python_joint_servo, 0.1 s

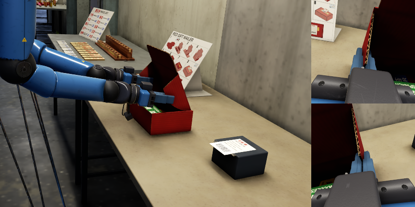R joints -23 -11 87 -101 -26 107, 541 -121 130, 99 -4 -14, -4 -100 -2, 6. L joints -26 -10 86 -102 -28 108, 544 105 134, 99 3 -13, 3 -100 1, 6. Torso joints 777. Base. Camera 66 -1172 503, 35 88 -32, 93 -35 8
right.servo_j([-0.406, -0.201, 1.517, -1.767, -0.449, 1.872])
right.gripper.move(0.006)
left.servo_j([-0.448, -0.181, 1.497, -1.789, -0.482, 1.889])
left.gripper.move(0.006)
torso.move(0.777)
base.move(0.000, 0.000, 0.000)

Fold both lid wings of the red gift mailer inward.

right.servo_j([-0.406, -0.198, 1.582, -1.474, -0.450, 1.578])
right.gripper.move(0.000)
left.servo_j([-0.440, -0.184, 1.565, -1.480, -0.464, 1.590])
left.gripper.move(0.000)
